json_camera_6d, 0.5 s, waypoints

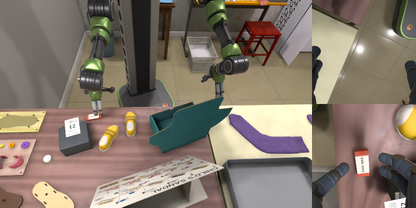R -280 18 879, -11 69 71, 25 71 -66, 45, tips 0 -32 145, 12 31 146, -12 31 146. L 285 -73 945, -4 61 79, -38 -74 55, 126, tips 0 75 145, 12 -74 147, -12 -74 147. Base. Camera 795, 4 -61 -79
{"right": {"position": [-0.280, 0.018, 0.879], "rotation": [0.963, -0.107, 0.246, 0.247, 0.713, -0.657], "gripper": 0.045, "thumb": [0.000, -0.032, 0.145], "index": [0.012, 0.031, 0.146], "middle": [-0.012, 0.031, 0.146]}, "left": {"position": [0.285, -0.073, 0.945], "rotation": [-0.925, 0.280, -0.258, -0.379, -0.745, 0.549], "gripper": 0.126, "thumb": [0.000, 0.075, 0.145], "index": [0.012, -0.074, 0.147], "middle": [-0.012, -0.074, 0.147]}, "base": [0.000, 0.000, 0.000]}

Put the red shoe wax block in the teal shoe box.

{"right": {"position": [-0.303, 0.059, 0.922], "rotation": [0.968, -0.112, 0.222, 0.225, 0.781, -0.583], "gripper": 0.046, "thumb": [0.000, -0.032, 0.145], "index": [0.012, 0.031, 0.146], "middle": [-0.012, 0.031, 0.146]}, "left": {"position": [0.285, -0.073, 0.945], "rotation": [-0.925, 0.280, -0.258, -0.379, -0.744, 0.550], "gripper": 0.126, "thumb": [0.000, 0.075, 0.145], "index": [0.012, -0.074, 0.147], "middle": [-0.012, -0.074, 0.147]}, "base": [0.000, 0.000, 0.000]}
